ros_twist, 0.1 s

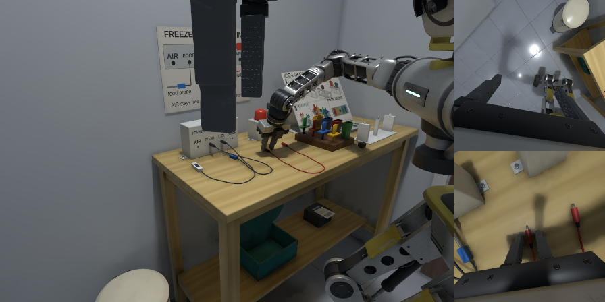R 435 -338 20, 22 -30 -93, -80 -60 0, 25. L 386 410 345, 0 0 -100, 0 -100 0, 110. Base. Camera 341 621 382, 24 -90 -37, -97 -25 -2

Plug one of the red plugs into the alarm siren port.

right_twist: {linear: {x: 0.000, y: 0.000, z: 0.000}, angular: {x: 0.00, y: 0.00, z: 0.00}}
right_gripper: {position: 0.025}
left_twist: {linear: {x: 0.000, y: 0.000, z: 0.000}, angular: {x: 0.00, y: 0.00, z: 0.00}}
left_gripper: {position: 0.110}
cmd_vel: {linear: {x: 0.000, y: 0.000}, angular: {z: 0.00}}
